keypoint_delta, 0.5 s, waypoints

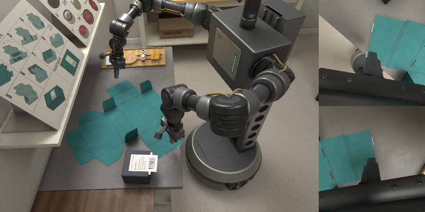R -304 875 1036, -21 96 -16, -56 2 83, 0. L 8 878 578, -1 100 2, -56 -2 83, 0. Base. Camera 943, -4 74 67, 100 6 0

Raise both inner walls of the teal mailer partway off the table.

R483530514486495495486495495 L501528477502499495502499495 B500500500
